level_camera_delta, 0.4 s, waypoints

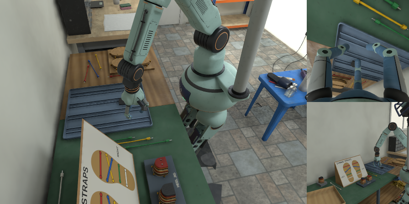R -87 691 669, -2 99 13, -100 -1 -8, 48, tips 0 -32 147, 28 16 147, -28 16 147. Base. Camera 797, 0 69 73, 100 0 0

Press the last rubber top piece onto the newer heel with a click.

R473501555502558510499t500499499i500500500m500500500 B500500500
